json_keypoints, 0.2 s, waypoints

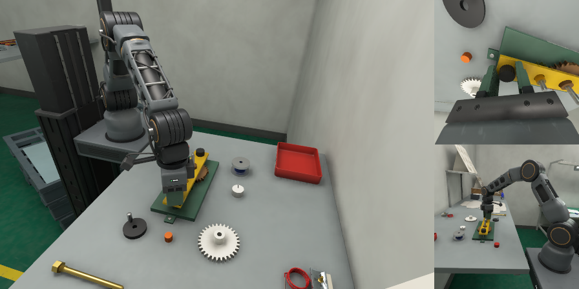R 429 -349 59, -1 0 -100, -47 88 0, 33. Base. Camera 621 -750 482, -19 83 -53, 97 25 5
{"arm": {"points": [430.1, -348.8, 179.1, 441.8, -372.2, 59.0, 416.9, -324.9, 59.3]}, "base": [0.0, 0.0, 0.000]}

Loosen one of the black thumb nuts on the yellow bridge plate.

{"arm": {"points": [429.9, -349.1, 179.1, 430.4, -375.3, 58.9, 428.2, -321.9, 59.2]}}
